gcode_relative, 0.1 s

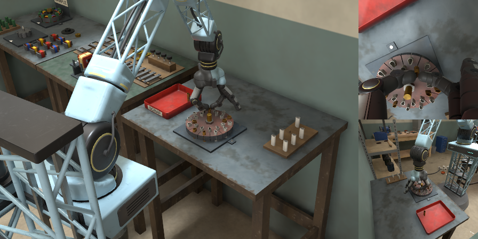R 767 105 886, 0 0 -100, 77 -63 0, 3, tips 0 -16 159, 30 103 174, 0 10 162, -30 102 173. Camera -485 -715 1814, 66 52 -54, 58 -81 -7

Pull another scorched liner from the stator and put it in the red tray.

G91 G1 X0.4 Y0.2 Z1.6 A0.0 B0.0 C0.0 S0.0
M100 (ring) 0.0 -3.0 1.1
